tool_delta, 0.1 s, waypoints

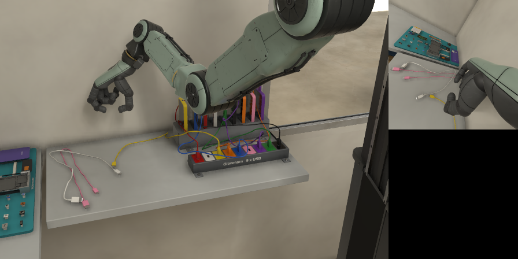R -250 590 1219, 3 100 -7, -99 4 10, 20, tips 22 29 129, 23 84 130, 8 52 90, -14 48 79. Camera 1612, 0 47 88, 100 1 0

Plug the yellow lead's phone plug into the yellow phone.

R498508501496506497501t500500500i500500500m500500500r500500500
